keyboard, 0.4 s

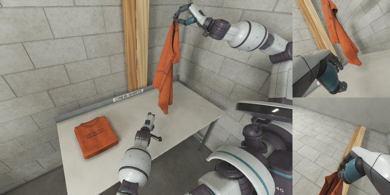R 186 117 927, -72 37 59, -29 -93 23, 0, tips 23 54 151, 31 70 154, 6 67 153. L 63 778 689, 19 80 56, -3 58 -81, 45, tips 21 -25 153, 30 -91 155, 6 -90 154. Base. Camera 1004, 1 61 79, 100 -2 0

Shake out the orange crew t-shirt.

-
